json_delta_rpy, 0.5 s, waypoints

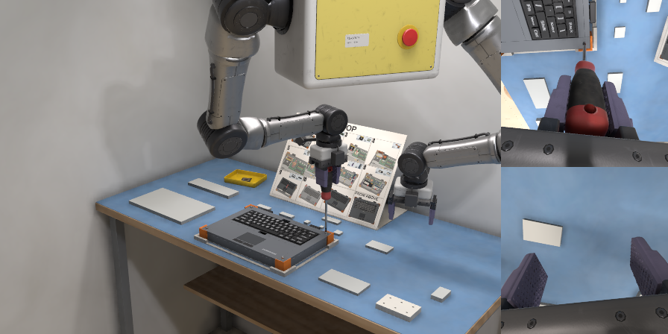R 172 -281 119, 14 -11 -98, -62 -79 0, 94. L 305 -90 199, 0 1 -100, 28 -96 -1, 31. Base. Camera -1161 608 829, 89 -29 -34, -31 -95 -1

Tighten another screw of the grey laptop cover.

{"right": {"position": {"x": -0.5, "y": -0.6, "z": 0.4}, "rotation": {"roll": -0.1, "pitch": 0.1, "yaw": 0.1}}, "left": {"position": {"x": -1.8, "y": -1.5, "z": -3.1}, "rotation": {"roll": -0.2, "pitch": 0.5, "yaw": -65.3}, "grip": 0.24}, "base": {"forward": 0.2, "left": 0.1, "turn_left": 0.0}}
